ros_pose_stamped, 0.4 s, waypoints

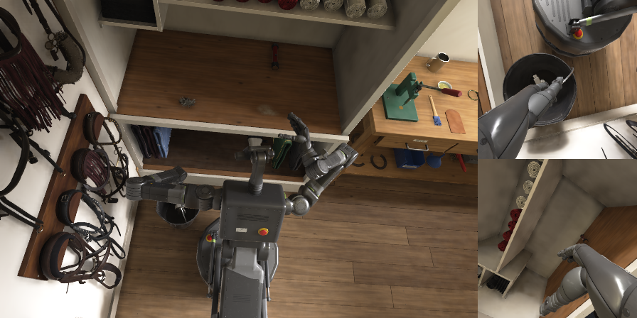R 387 -93 1153, 41 90 13, 91 -41 -1, 96, tips 15 -12 123, 21 106 124, 4 106 125, -13 107 122, -28 104 102. L 237 443 436, -55 64 -54, -10 59 80, 0, tips 64 -96 80, 23 -82 105, 5 -84 111, -13 -79 106, -32 -70 91. Camera -305 176 2212, 44 -7 -90, 5 -99 10
right_pose: {position: {x: 0.3870, y: -0.0927, z: 1.1531}, orientation: {x: -0.557, y: -0.355, z: -0.628, w: 0.412}}
right_gripper: {position: 0.0960}
right_thumb: {thumb_x: 0.0150, thumb_y: -0.0120, thumb_z: 0.1231}
right_index: {index_x: 0.0211, index_y: 0.1056, index_z: 0.1242}
right_middle: {middle_x: 0.0040, middle_y: 0.1063, middle_z: 0.1253}
right_ring: {ring_x: -0.0125, ring_y: 0.1067, ring_z: 0.1216}
right_little: {little_x: -0.0281, little_y: 0.1044, little_z: 0.1022}
left_pose: {position: {x: 0.2373, y: 0.4431, z: 0.4364}, orientation: {x: 0.172, y: -0.859, z: -0.419, w: 0.237}}
left_gripper: {position: 0.0000}
left_thumb: {thumb_x: 0.0643, thumb_y: -0.0958, thumb_z: 0.0797}
left_index: {index_x: 0.0232, index_y: -0.0818, index_z: 0.1051}
left_middle: {middle_x: 0.0048, middle_y: -0.0841, middle_z: 0.1109}
left_ring: {ring_x: -0.0129, ring_y: -0.0788, ring_z: 0.1060}
left_little: {little_x: -0.0317, little_y: -0.0698, little_z: 0.0911}

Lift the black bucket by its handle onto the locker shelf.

right_pose: {position: {x: 0.3874, y: -0.0928, z: 1.1527}, orientation: {x: -0.557, y: -0.354, z: -0.628, w: 0.412}}
left_pose: {position: {x: 0.2377, y: 0.4427, z: 0.4580}, orientation: {x: 0.173, y: -0.861, z: -0.417, w: 0.236}}
left_thumb: {thumb_x: 0.0642, thumb_y: -0.0960, thumb_z: 0.0788}
left_index: {index_x: 0.0232, index_y: -0.0794, index_z: 0.1051}
left_middle: {middle_x: 0.0049, middle_y: -0.0836, middle_z: 0.1107}
left_ring: {ring_x: -0.0127, ring_y: -0.0782, ring_z: 0.1062}
left_little: {little_x: -0.0312, little_y: -0.0685, little_z: 0.0910}
